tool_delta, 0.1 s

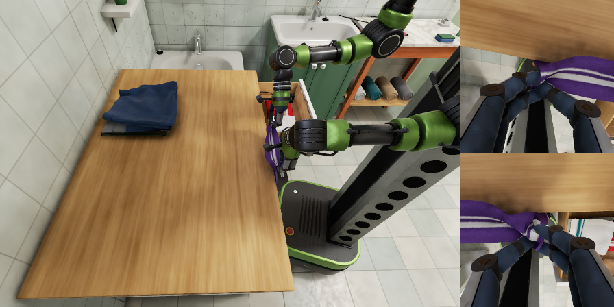R 192 634 659, 0 100 0, -9 0 100, 0, tips 0 -10 145, 12 4 146, -12 4 146. L 196 634 455, 0 100 0, -13 0 99, 0, tips 0 6 144, 12 -3 146, -12 2 144. Base. Camera 1564, 3 78 62, 100 -3 0

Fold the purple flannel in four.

R526502500500500500500t500525486i500482491m500482491 L526503500500500500500t500480488i500518490m500511494 B500500500
